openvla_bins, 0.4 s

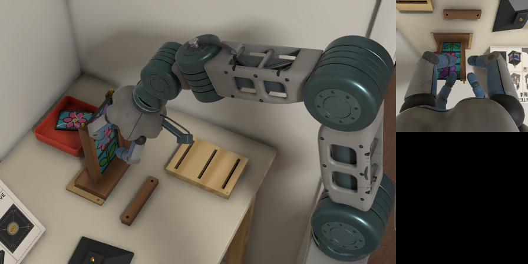R -155 9 1085, -42 40 81, -87 7 -48, 42, tips 0 -31 157, 30 0 157, 0 30 157, -30 0 157. Base. Camera 1064, 1 -63 -77

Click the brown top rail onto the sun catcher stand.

147 180 159 129 127 130 85 128 126 128 130 128 128 128 130 128 127 128 128 128 128 128
